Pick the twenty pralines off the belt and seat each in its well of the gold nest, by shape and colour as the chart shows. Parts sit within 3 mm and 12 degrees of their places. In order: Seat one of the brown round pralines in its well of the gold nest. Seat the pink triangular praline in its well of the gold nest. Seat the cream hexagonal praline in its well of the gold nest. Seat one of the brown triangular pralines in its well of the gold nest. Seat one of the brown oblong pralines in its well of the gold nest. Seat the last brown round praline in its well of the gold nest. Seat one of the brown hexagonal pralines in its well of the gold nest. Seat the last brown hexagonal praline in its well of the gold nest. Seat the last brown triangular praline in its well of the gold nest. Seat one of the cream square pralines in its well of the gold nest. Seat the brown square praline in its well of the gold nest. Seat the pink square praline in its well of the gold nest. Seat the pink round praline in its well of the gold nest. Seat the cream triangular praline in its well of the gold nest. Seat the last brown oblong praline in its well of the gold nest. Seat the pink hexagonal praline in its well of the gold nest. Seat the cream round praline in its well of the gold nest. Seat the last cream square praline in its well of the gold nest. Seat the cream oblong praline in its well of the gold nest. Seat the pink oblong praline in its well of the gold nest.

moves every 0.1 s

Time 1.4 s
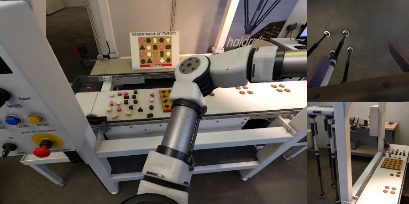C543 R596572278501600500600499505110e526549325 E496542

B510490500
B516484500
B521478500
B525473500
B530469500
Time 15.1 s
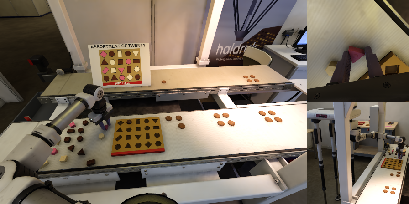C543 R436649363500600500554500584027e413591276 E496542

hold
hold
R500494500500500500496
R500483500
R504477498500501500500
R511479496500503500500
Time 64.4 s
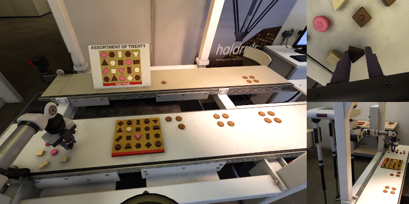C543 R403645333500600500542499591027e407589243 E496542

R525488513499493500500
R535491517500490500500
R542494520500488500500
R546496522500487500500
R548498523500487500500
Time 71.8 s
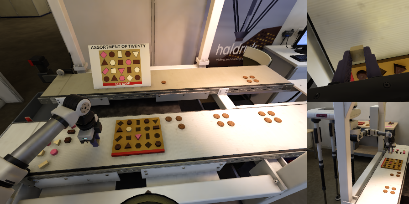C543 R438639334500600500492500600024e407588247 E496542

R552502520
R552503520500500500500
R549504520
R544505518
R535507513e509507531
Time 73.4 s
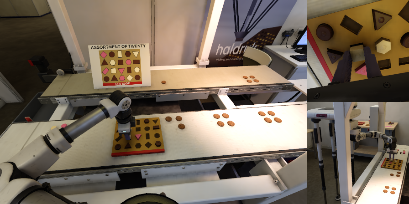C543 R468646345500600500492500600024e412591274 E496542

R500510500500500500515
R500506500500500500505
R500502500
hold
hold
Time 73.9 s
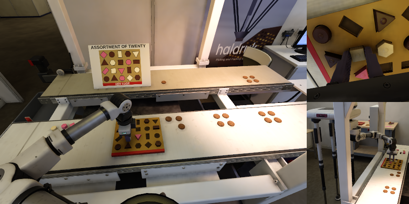C543 R468648345500600500492500600029e412592274 E496542

hold
R500499500
R500491500
R498483500500500500504
R491483500
R481488499
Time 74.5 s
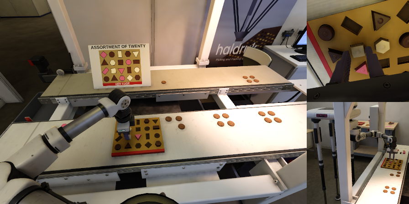C543 R467643345500600500492500600032e412589273 E496542

R469493499
R458495499e494498478
R450496499e494500475
R445497498
R442498498
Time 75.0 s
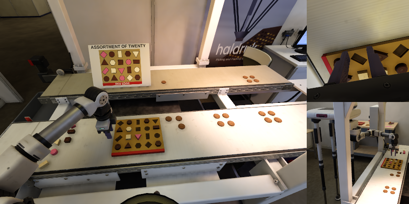C543 R444640345500600500492500600033e409588262 E496542

R442499499
R442500499
R443501498
R443503498
R444504498e500503495
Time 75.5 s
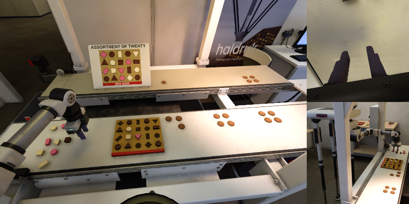C543 R414640344500600500492500600033e407586254 E496542

R449505499
R456507499
R467509499
R478510500
R490507500
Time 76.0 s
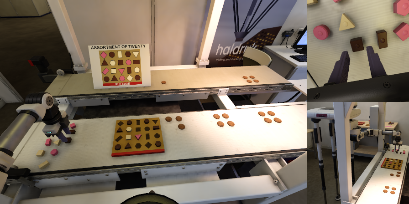C543 R393645344500600500492500600033e408588255 E496542

R497503500
hold
hold
R500505500
R500510499
R500513499
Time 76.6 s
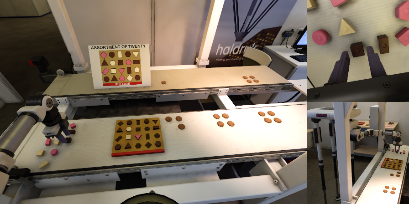C543 R392647344500600500492500600033e408589255 E496542

R500512500
R500507500
hold
hold
R500500500500500500488
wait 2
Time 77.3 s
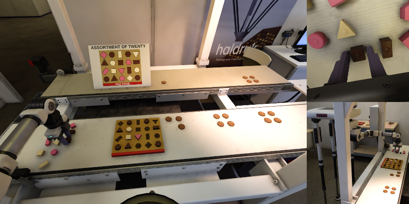C543 R392651344500600500492500600033e408591254 E496542

hold
hold
hold
R500498500
R500488500500500500496
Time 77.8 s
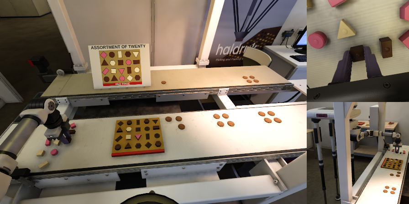C543 R392650344500600500492500600024e408591254 E496542

R501479500
R508479502
R518485504
R531489506
R541491507
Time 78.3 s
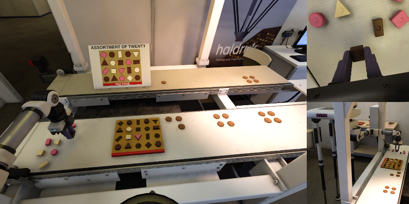C543 R402641345500600500492500600024e407586255 E496542

R550494509e501503508
R555495510
R557497511
R557497510
R557499510
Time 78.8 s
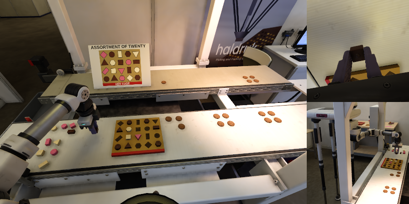C543 R428639350499600500492500600024e408586262 E496542

R557500510
R557501511
R557501511
R557502510e511504533
R556504510e513505534
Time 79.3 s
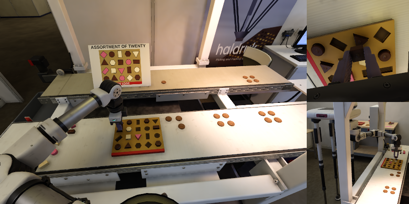C543 R461639355500600500492500600024e413586277 E496542

R551505509e514506532
R543505508
R532508505
R522509504
R511506502
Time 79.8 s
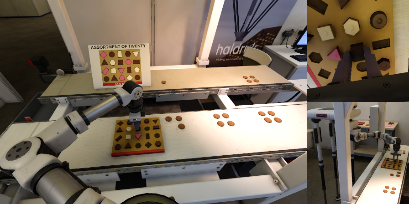C543 R479643359500600500492500600024e419589290 E496542

hold
hold
R500504500
R501508500
R501512500
R500512500500500500514
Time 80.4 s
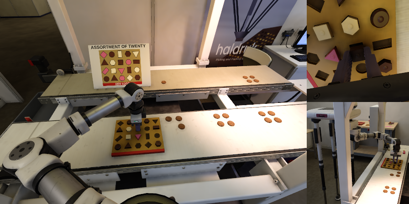C543 R480646359500600500492500600024e420590291 E496542

R500508499500500500505
hold
R500502500
R500498500
R500490500
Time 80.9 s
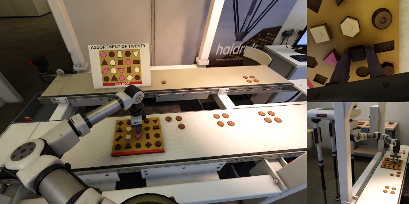C543 R479648358500600500492500600029e420591290 E496542

R498483501500501500504
R492484501500503500500
R483489501500505500500
R472493502500508500500
R462495503500511500500
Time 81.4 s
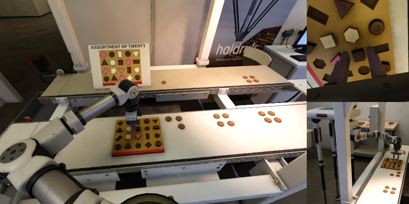C543 R473642359500600500500500600033e417587287 E496542

R454497504500514500500e491499481
R449497504500516500500e491500480
R448498504500516500500
R447498504500516500500
R448498505500516500500
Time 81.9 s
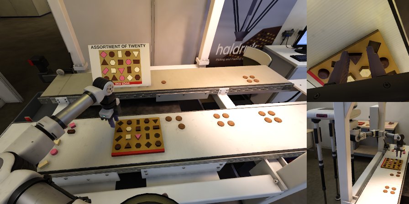C543 R450640361500600500524500597033e413586277 E496542

R448499505500516500500
R448500504500516501500
R448501504500516501500
R448502504500516500500
R447503504500516500500
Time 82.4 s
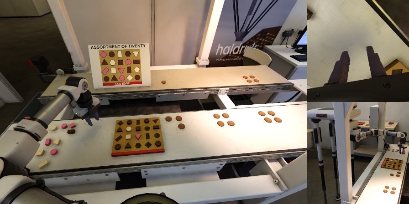C543 R419640364501600499554500584033e411584274 E496542

R447503504501516501500
R449504504501516501500
R454505504500515500500
R461507504500512500500
R471509503500509501500
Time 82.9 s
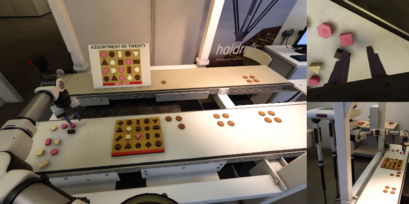C543 R396642366501600500573499569033e413584278 E496542

R481509502500506501500
R491506501500504501500
hold
hold
hold
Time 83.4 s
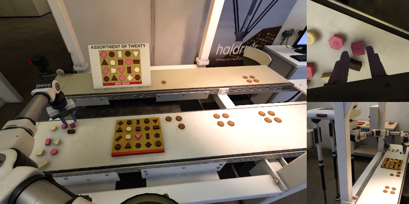C543 R389645367500600500578500562033e414585280 E496542

R500505500
R500510500
R500512500
R500511500
R500507500
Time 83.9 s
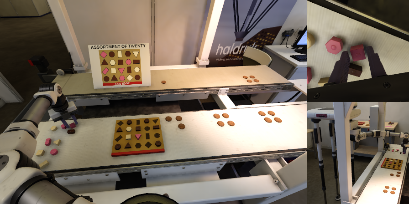C543 R389649367500600500578500562033e414587280 E496542

R500503500
hold
R500500500500501500488
hold
hold
hold
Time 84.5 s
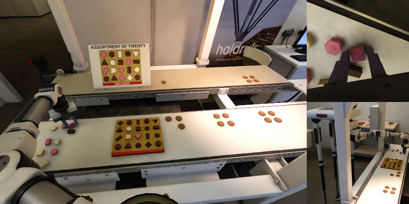C543 R389650367500600500579500562033e414587280 E496542

hold
hold
R500494500
R500483500500500500496
R504478500500499500500
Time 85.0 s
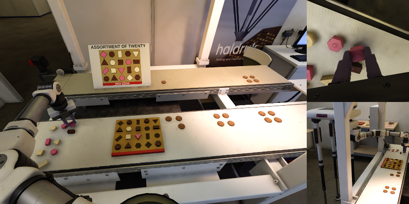C543 R389645367500600500579500562024e414586280 E496542

R511481500e499495495
R522486501500498500500
R532491502500497500500
R541494502500497500500
R546494502500496499500
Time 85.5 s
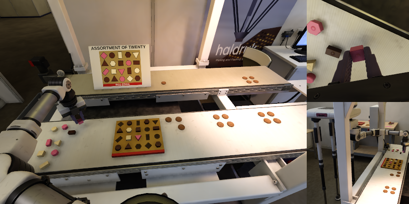C543 R404641367499600500576501565024e413585277 E496542

R549496502500496499500
R550498502500496499500
R550499502500496500500
R549500502500496500500
R549501502500496500500
